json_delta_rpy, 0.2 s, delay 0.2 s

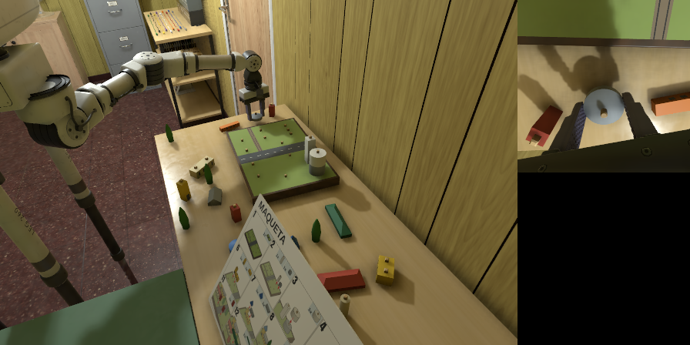R 774 406 36, 0 0 -100, -93 -36 0, 49. Base. Camera 646 -781 686, 8 78 -62, 98 -16 -8

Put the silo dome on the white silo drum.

{"arm": {"position": {"x": 15.8, "y": -47.8, "z": 20.0}, "grip": 0.35}}
